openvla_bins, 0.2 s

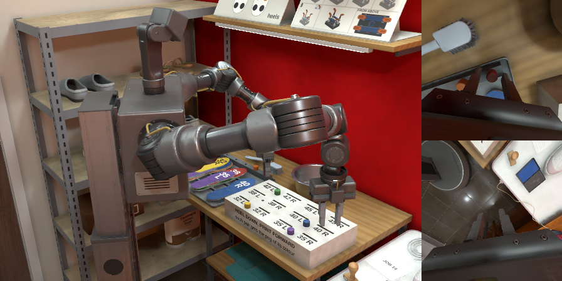R 320 214 1265, 3 92 39, 100 -6 6, 32. L 246 137 2076, 4 92 39, 6 39 -92, 44. Base. Camera 1722, -4 -92 -39

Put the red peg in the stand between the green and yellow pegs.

128 128 128 128 128 128 73 128 128 128 128 128 128 38 128 128 128
